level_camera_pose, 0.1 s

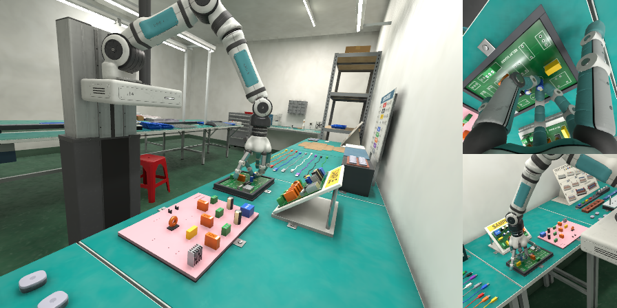R 114 242 776, 1 100 -3, 86 -2 -51, 9, tips 0 -13 146, 100 -32 140, 8 10 146, -7 10 147, -98 -32 140. Base. Camera 275, 2 22 98, 100 -9 0
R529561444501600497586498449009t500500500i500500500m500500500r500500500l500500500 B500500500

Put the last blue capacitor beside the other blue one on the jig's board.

R528561444501600497586498449000t500503499i504499497m498498498r503498498
